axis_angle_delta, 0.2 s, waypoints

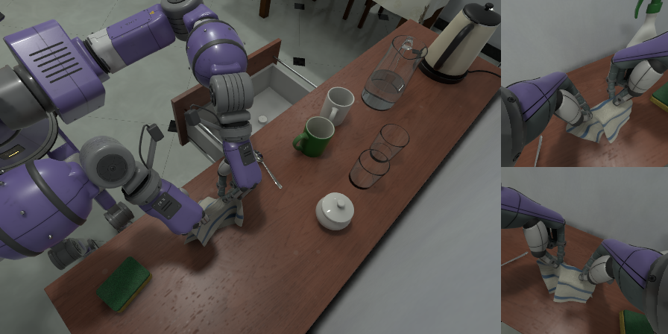R 514 223 965, -9 33 -94, 99 8 -7, 0, tips 16 48 124, 15 62 125, 7 45 63, -10 43 55. L 527 292 964, -9 -33 -94, -99 7 7, 0, tips 17 -35 124, 17 -50 125, 6 -45 63, -10 -43 55. Camera 728 101 1545, -32 41 -85, 70 71 8

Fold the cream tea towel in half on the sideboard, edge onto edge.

right position: 1.2 -1.8 -2.7; rotation: -0.13 0.96 0.27 0.5; gripper: 0.0; thumb: 0.0 0.9 -0.4; index: 0.2 -1.0 -0.3; middle: 0.0 0.0 0.0; ring: 0.0 -0.1 0.1
left position: 1.2 -1.8 -2.6; rotation: 0.08 -0.98 0.21 1.4; thumb: 0.0 -1.0 -0.3; index: 0.2 1.0 -0.4; middle: 0.0 0.1 0.1; ring: 0.0 0.0 0.0
